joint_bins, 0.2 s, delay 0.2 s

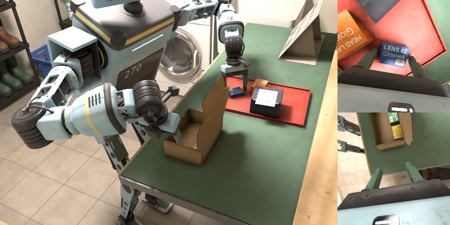R joints 107 62 -71 107 112 -90 -56, 452 -262 1036, -10 41 -91, 97 22 0, 65. L joints 89 84 -88 134 68 -61 19, 360 334 857, 20 -15 -97, -57 -82 1, 87. Torso joints 434. Base. Camera 942 -813 1662, -53 61 -59, 78 63 -5

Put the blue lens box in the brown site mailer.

128 128 128 128 128 128 128 150 128 128 128 128 128 128 128 133 128 128 128 128
